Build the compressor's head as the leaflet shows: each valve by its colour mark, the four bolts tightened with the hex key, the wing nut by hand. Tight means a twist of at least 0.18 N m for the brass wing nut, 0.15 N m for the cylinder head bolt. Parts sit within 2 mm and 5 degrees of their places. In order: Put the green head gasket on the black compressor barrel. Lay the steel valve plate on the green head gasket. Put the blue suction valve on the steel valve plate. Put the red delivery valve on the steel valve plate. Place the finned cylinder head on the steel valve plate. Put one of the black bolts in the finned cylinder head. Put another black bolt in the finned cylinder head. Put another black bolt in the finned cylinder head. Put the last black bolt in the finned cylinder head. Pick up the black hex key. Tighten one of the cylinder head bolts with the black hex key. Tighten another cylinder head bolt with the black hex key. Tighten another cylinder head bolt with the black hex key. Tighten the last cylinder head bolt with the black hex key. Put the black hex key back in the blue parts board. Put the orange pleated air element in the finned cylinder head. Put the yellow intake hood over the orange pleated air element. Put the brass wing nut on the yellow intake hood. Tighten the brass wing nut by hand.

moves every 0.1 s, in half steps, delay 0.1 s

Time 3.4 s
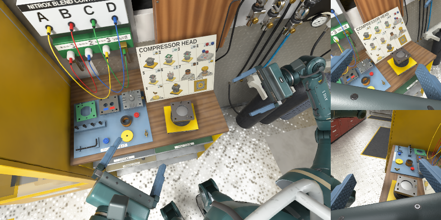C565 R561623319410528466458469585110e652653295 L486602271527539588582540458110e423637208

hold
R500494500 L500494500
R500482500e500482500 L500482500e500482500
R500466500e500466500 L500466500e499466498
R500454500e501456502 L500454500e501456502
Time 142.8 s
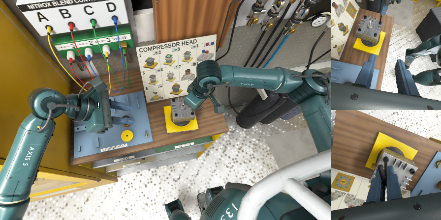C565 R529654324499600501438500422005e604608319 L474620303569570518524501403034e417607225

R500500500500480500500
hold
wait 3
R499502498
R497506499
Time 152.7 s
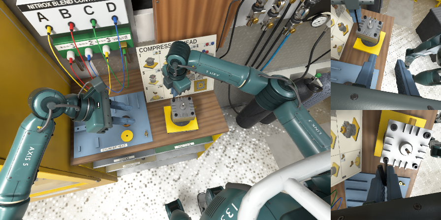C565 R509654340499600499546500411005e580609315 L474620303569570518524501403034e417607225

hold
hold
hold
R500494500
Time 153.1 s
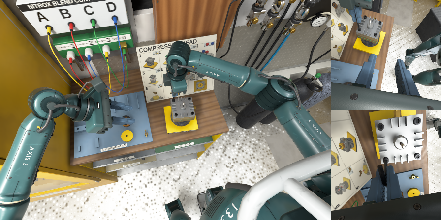C565 R509654340499600499522500402005e580609315 L474620303569570518524501403034e417607225

R500490500500492500500
R501490502500456500500
R498496501501416502500
R498500501501396502500
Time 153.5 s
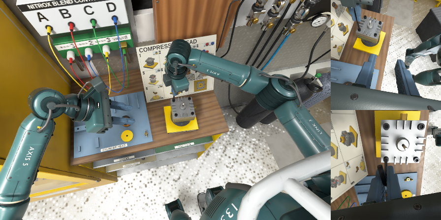C565 R509653340499600499544500410005e580608315 L474620303569570518524501403034e417607225

R500502500500394500500
R500502500500394500500
R498500501500394500500
R498500501500394500500
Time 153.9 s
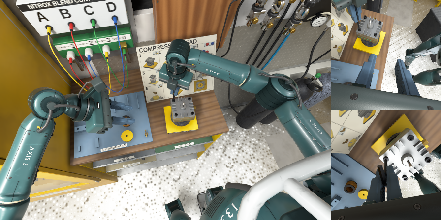C565 R509653341499600499595500470005e579607315 L474620303569570518524501403034e417607225

R500500500500394500500
R499500498501394502500
R497498499501394502500
R498500501500394500500
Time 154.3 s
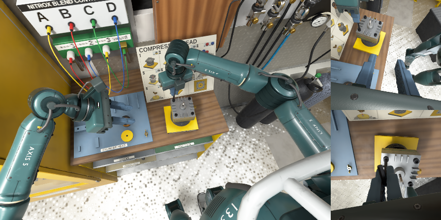C565 R509653340500600499587500549005e578606314 L474620303569570518524501403034e417607225

R500500500500394500500
R499500498500392500500
R499500498498394501500
R499500498498394501500
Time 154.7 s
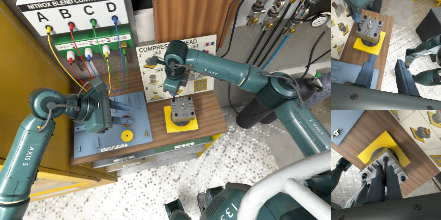C565 R509653340501600500524500597005e578605314 L474620303569570518524501403034e417607225

R500500500500394500500
R500500500500394500500
R502500499500394500500
R502500499500394500500
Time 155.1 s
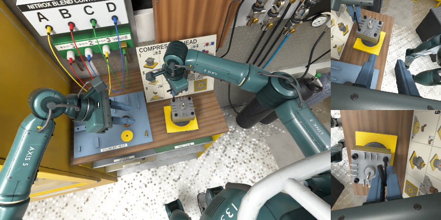C565 R509653340501600501446500584005e578605314 L474620303569570518524501403034e417607225

R502500499500392500500e507506502
R502500499498392501500
R502500499498394501500
R500500500500394500500
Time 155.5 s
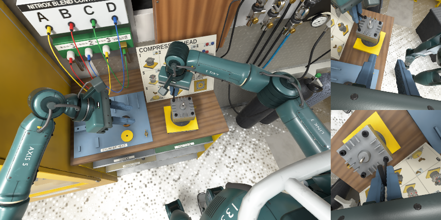C565 R509653340500600501402500518005e579605315 L474620303569570518524501403034e417606225

R500500500500394500500
R500500500500394500500
R501500502500402500500
R500500500500440500500
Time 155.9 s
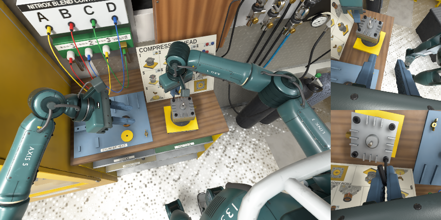C565 R509653340499600501419500442005e580605315 L474620303569570518524501403034e417606225

R500500500500478500500
hold
hold
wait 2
R500502500
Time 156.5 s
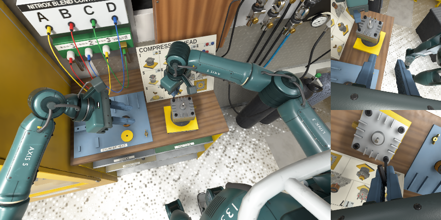C565 R509653340499600501431500428005e580605315 L474620303569570518524501403034e417606225

R500506500
R500508500
R500508500
R500502500500508500500
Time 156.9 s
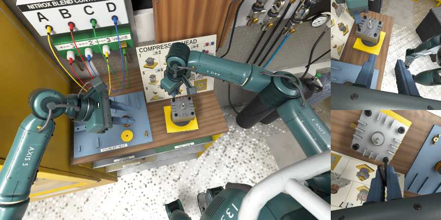C565 R509654340499600501431500428005e580605315 L474620303569570518524501403034e417606225

R500500500500546500500
R500500500500586500500
R500500500500602500500
R498500501500606500500
